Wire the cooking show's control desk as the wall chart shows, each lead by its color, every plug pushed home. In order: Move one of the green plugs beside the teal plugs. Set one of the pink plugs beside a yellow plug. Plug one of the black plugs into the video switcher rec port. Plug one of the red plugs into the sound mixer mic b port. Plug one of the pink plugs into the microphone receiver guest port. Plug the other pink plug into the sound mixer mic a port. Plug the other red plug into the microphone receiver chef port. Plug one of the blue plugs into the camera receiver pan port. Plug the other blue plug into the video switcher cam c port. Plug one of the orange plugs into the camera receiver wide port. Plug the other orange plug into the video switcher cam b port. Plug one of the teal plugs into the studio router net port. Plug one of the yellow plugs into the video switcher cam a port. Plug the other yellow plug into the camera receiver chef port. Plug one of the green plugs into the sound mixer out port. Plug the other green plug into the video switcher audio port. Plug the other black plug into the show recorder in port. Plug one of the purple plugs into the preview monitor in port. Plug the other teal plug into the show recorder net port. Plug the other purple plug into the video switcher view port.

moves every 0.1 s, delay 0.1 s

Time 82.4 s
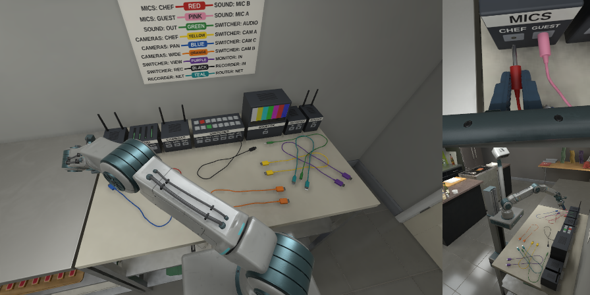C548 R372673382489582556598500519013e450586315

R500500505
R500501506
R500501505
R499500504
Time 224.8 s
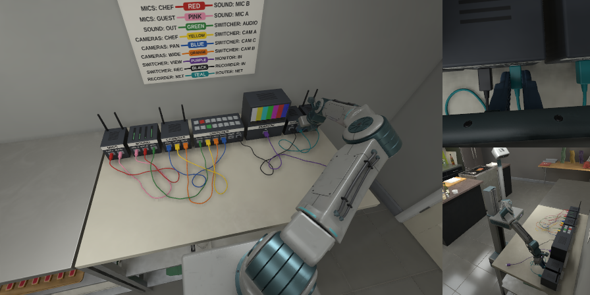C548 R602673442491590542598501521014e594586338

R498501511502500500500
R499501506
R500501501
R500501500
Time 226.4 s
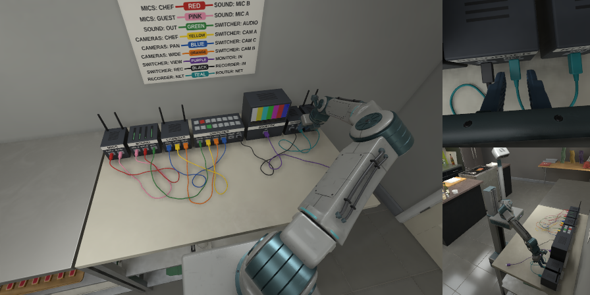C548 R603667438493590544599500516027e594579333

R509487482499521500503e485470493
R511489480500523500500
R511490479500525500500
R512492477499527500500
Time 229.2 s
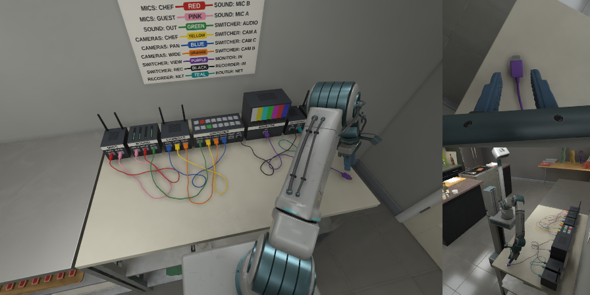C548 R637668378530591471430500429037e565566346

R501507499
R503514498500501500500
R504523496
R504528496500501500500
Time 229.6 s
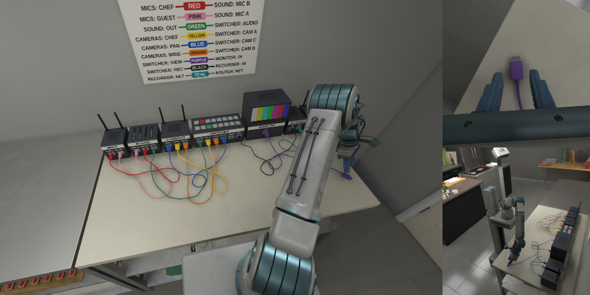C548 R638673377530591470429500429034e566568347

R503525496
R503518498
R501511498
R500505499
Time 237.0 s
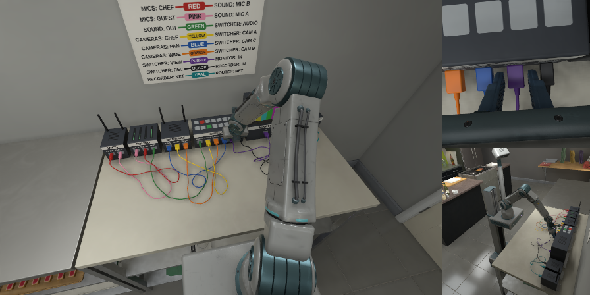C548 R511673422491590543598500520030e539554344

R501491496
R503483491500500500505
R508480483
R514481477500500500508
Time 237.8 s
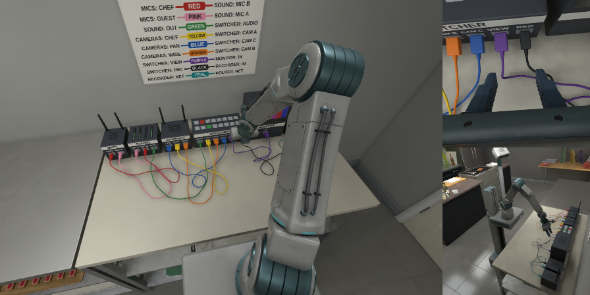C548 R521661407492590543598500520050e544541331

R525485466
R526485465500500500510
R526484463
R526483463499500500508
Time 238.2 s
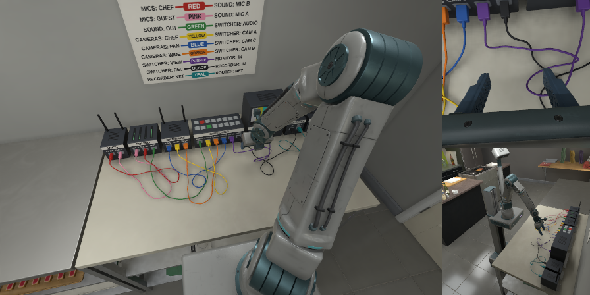C548 R532654392492590543598500520068e550533317

R527484464499500500500
R526485466500500500504
R521488472e513494464
R515491480e510497473
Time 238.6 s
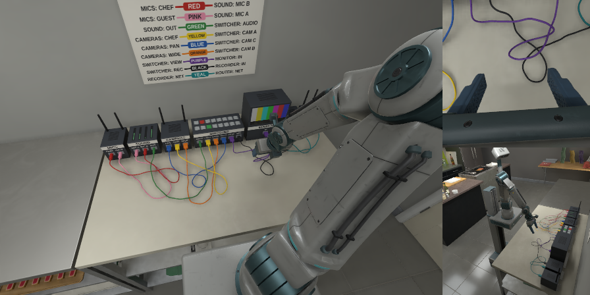C548 R543648377492590543598499520080e559528298

R509495489e507499484
Re504500494
hold
hold
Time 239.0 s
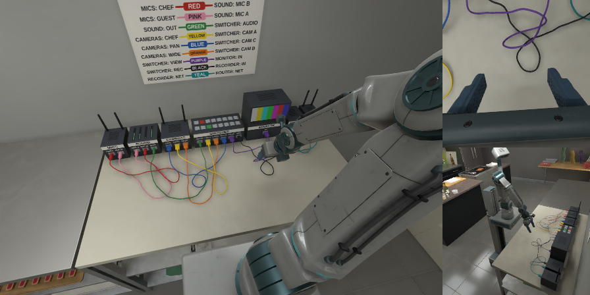C548 R547646373492590543598499520080e562527290

hold
hold
hold
hold
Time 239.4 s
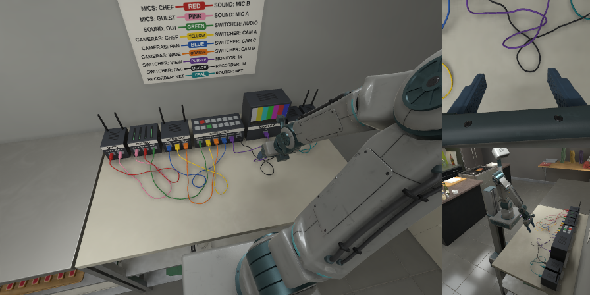C548 R547646373492590543598499520080e562527290

hold
hold
hold
hold
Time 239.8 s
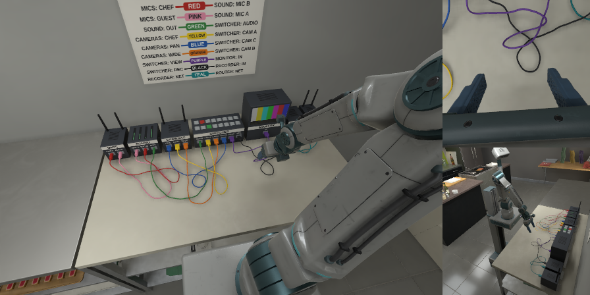C548 R547646373492590543598499520080e562527291

done
